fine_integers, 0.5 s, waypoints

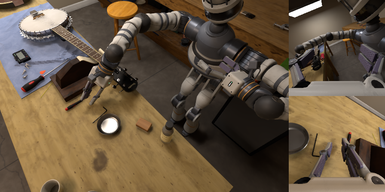R 700 -127 67, 66 -5 -75, 26 -92 30, 28. L 306 150 248, -20 -98 -7, -91 21 -35, 120. Camera 780 350 670, -37 -45 -81, -77 63 0
70027,-12719,6745,27227,5281,10109,2813,30640,15037,24830,8773,-15872,12850,12000

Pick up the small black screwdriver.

72669,-17753,3827,26425,2403,9984,2313,30654,15025,24821,8775,-15871,12848,12000
